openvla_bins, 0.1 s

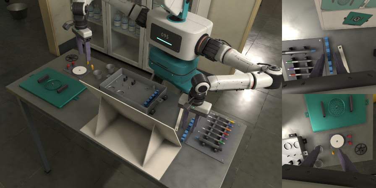R -307 -210 1319, -5 75 66, -63 -54 56, 70. L 218 153 1113, -5 75 66, -87 -35 34, 34. Base. Camera 1714, 5 -75 -66

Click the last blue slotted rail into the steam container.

128 128 128 128 128 128 139 128 129 129 128 128 128 0 128 128 128
